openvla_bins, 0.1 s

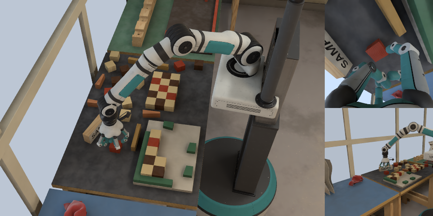R -227 156 1713, 1 66 75, -22 74 -64, 39, tips 0 28 100, 38 -12 146, 16 22 109, -16 22 109, -39 -13 147. Base. Camera 1467, -1 -66 -76

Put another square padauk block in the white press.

128 131 131 128 128 128 62 128 128 128 128 128 128 128 128 128 128 128 128 128 128 128 128 128 128
